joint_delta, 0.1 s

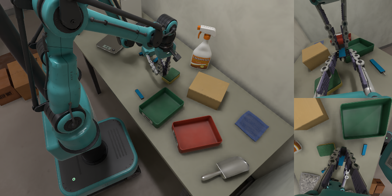R joints -17 19 126 0 89 107, 499 -40 895, 2 0 -100, -100 0 -2, 17. L joints 8 48 161 75 98 87, 499 -3 870, -1 -97 -26, -100 1 0, 40. Torso joints 63. Camera 160 -622 1583, 23 54 -81, 92 -40 -1

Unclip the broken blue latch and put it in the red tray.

R489449498481439511483 L500500500498500504490
